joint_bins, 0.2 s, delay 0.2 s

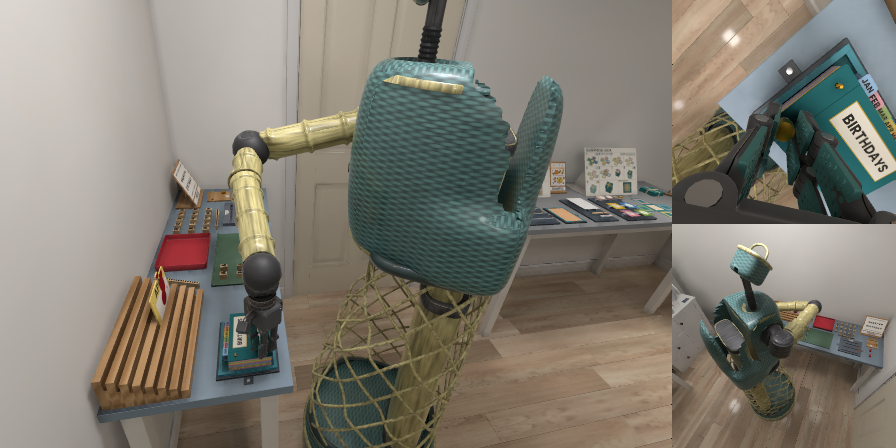R joints 75 -18 67 103 -108 -76 -119, 289 371 881, 0 0 -100, 91 -41 0, 18. Torso joints 826. Base. Camera -16 912 1596, 23 -84 -50, -95 -30 8

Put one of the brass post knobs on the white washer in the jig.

118 132 134 128 121 117 205 1 128 128 128 128
